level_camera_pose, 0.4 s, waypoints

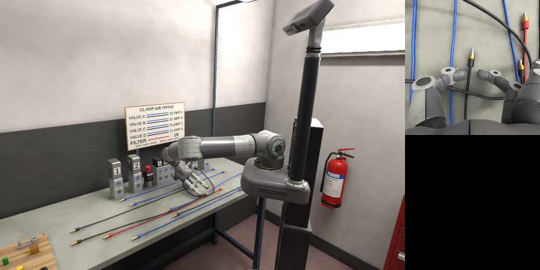R -52 709 1336, 45 86 24, 63 -12 -77, 19, tips 0 -23 157, 30 124 157, 0 19 160, -30 131 150. Base. Camera 720, 1 27 96, 100 -2 0
R487677584545586524563488423019t500500500i500500500m500500500r500500500 B500500500

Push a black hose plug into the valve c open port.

R487669584546586524563488423020t500499502m500499500r500492507
